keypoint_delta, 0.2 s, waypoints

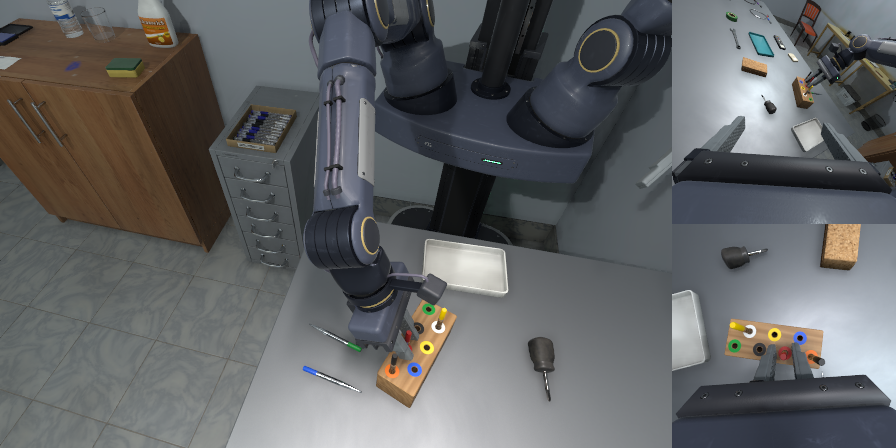R 85 556 249, 41 90 -17, -38 0 -93, 22. L 461 412 368, -74 51 -45, -66 -36 66, 110. Camera 632, -3 75 66, 100 3 0

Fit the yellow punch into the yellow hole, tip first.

R500456500500500500500500500 L499499501500501499500501499
